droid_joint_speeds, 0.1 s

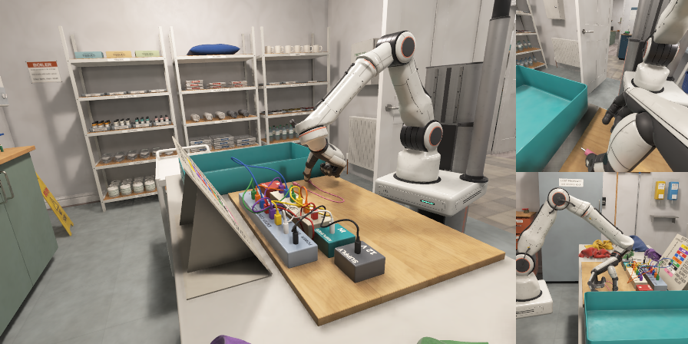R joints 9 24 106 -62 113 161, 416 -209 47, -10 -51 -86, -99 15 2, 41, tips 21 20 176, 23 102 162, 9 62 105, -14 57 93, -30 56 84. Torso joints 390. Base. Camera 1194 536 388, -53 -80 -29, -82 57 -6

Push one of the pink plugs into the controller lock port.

[-0.02, 0.05, -0.15, -0.07, 0.14, -0.10, 0.73, 0.000, 0.000, 0.000, -0.001, -0.042, 0.003, 0.000, 0.000, 0.000, 0.000, 0.000, 0.000, 0.000, 0.000, 0.000, 0.000, 0.000, 0.000, 0.00]
